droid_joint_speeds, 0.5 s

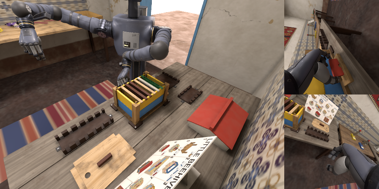R joints -35 109 49 94 117 -66 -17, 520 -381 297, 0 0 -100, 82 57 0, 22, tips 15 29 124, 24 65 126, 6 66 126, -10 40 66, -21 39 60. L joints 96 4 -120 132 40 -103 88, 382 40 54, 34 51 -79, -83 55 0, 45, tips 15 -6 125, 15 -87 126, 7 -43 74, -10 -40 66, -21 -39 59. Torso joints 632. Base. Camera 1048 266 635, -73 -13 -67, -21 98 4

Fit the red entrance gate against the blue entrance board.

[0.00, -0.01, 0.00, 0.01, -0.01, 0.01, 0.00, 0.78, 0.000, 0.000, 0.000, 0.000, 0.000, 0.000, 0.000, 0.000, 0.000, 0.000, 0.000, 0.000, 0.000, 0.000, 0.000, 0.05, 0.00, 0.04, 0.02, 0.06, 0.00, -0.01, 0.70, 0.002, -0.024, -0.004, 0.004, 0.026, -0.004, 0.001, 0.000, -0.009, 0.000, 0.000, -0.008, 0.001, 0.000, -0.008, 0.004, 0.000, 0.000, 0.000]
